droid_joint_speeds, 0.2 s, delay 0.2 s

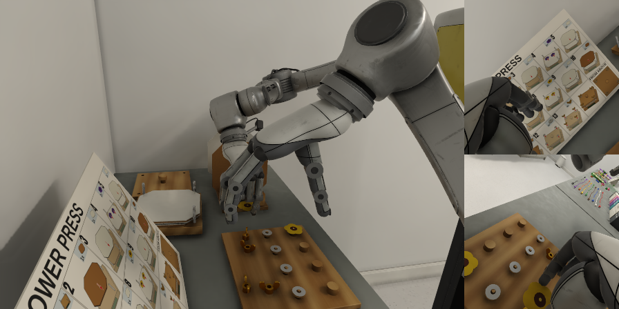R joints 57 47 -62 112 95 -62 -41, 525 -59 109, 0 0 -100, -31 95 0, 26, tips 14 21 134, 16 80 135, 7 47 74, -11 45 65. L joints 34 43 -26 144 36 -115 62, 519 218 257, 0 0 -100, -100 0 0, 104, tips 9 10 133, 25 -112 135, 6 -113 135, -11 -113 131. Torso joints 742. Base. Camera 599 571 454, -5 -94 -33, -100 5 2

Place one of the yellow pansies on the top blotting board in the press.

[0.15, -0.18, 0.12, -0.86, 0.23, -0.25, -0.50, 0.90, 0.000, 0.000, 0.000, 0.000, 0.000, 0.000, 0.000, 0.000, 0.000, 0.000, 0.000, 0.000, 0.00, 0.00, 0.00, 0.00, 0.00, 0.00, 0.00, 0.00, 0.000, 0.000, 0.000, 0.000, 0.000, 0.000, 0.000, 0.000, 0.000, 0.000, 0.000, 0.000, 0.000, 0.000, 0.000, 0.00]
